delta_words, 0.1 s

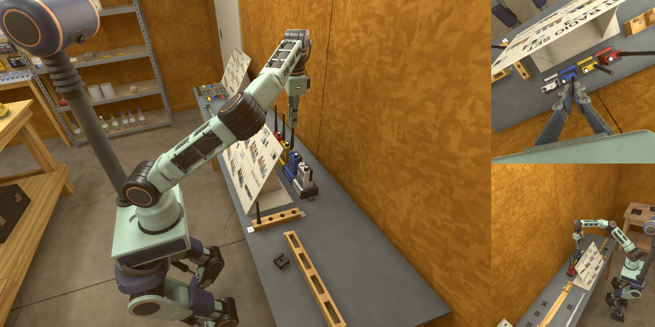R 134 477 855, -2 100 1, -9 -1 100, 8. Base. Camera 1590, -5 61 79, 100 9 0

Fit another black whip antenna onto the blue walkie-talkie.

R down 1 near 1 tipright 1 close 8
